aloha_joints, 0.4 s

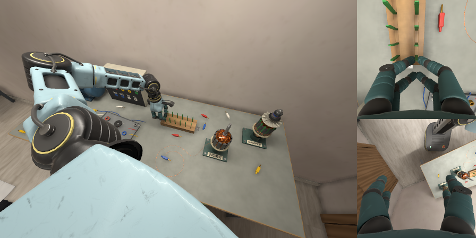R joints 24 144 5 92 -34 115 95, 273 -387 590, 0 0 -100, 0 100 0, 112, tips 19 -66 131, 19 66 131, -19 66 131, -19 -66 131. L joints 105 89 -135 108 -94 57 -136, 369 414 65, 5 -11 -99, -91 -42 0, 2, tips 19 9 131, 19 -9 131, -19 -6 130, -19 6 130. Torso joints 778. Base. Head 42 54. Camera 106 50 648, 43 39 -81, 67 -74 0
[1.832, 1.551, -2.353, 1.888, -1.643, 0.990, -2.379, 0.02, 0.019, 0.009, 0.131, 0.019, -0.009, 0.131, -0.019, -0.006, 0.130, -0.019, 0.006, 0.130, 0.419, 2.505, 0.081, 1.605, -0.594, 2.009, 1.664, 1.00, 0.019, -0.066, 0.131, 0.019, 0.066, 0.131, -0.019, 0.066, 0.131, -0.019, -0.066, 0.131, 0.778, 0.000, 0.000, 0.000, 0.735, 0.943]

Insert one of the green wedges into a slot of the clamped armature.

[1.844, 1.570, -2.337, 1.904, -1.646, 1.020, -2.379, 0.00, 0.019, 0.001, 0.128, 0.019, 0.003, 0.125, -0.019, 0.004, 0.126, -0.019, -0.004, 0.126, 0.419, 2.505, 0.081, 1.605, -0.594, 2.009, 1.664, 1.00, 0.019, -0.066, 0.131, 0.019, 0.066, 0.131, -0.019, 0.066, 0.131, -0.019, -0.066, 0.131, 0.778, 0.000, 0.000, 0.000, 0.733, 0.942]
